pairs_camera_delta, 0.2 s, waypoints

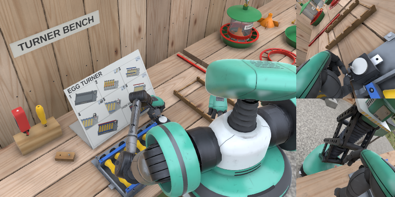R 311 87 1358, -1 72 70, -7 70 -71, 69, tips 15 5 124, 24 89 126, 7 88 125, -10 41 66, -21 39 60. L 41 82 1488, -2 67 74, -74 49 -47, 1, tips 18 -32 106, 19 -54 108, 7 -43 72, -10 -41 64, -22 -39 59. Base. Camera 1123, 1 -72 -70

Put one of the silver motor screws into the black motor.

R: position x=+0 y=+0 z=+0 grip=+1 thumb thumb_x=+0 thumb_y=+0 thumb_z=+0 index index_x=+0 index_y=+0 index_z=+0 middle middle_x=+0 middle_y=+0 middle_z=+0 ring ring_x=+0 ring_y=+0 ring_z=+0 little little_x=+0 little_y=+0 little_z=+0 | L: position x=+1 y=+0 z=+2 grip=-1 thumb thumb_x=+0 thumb_y=+0 thumb_z=+0 index index_x=+0 index_y=+0 index_z=-1 middle middle_x=+0 middle_y=+0 middle_z=+1 ring ring_x=+0 ring_y=+0 ring_z=+0 little little_x=+0 little_y=+0 little_z=+0 | base forward=+0 left=+0 turn_left=+0.0
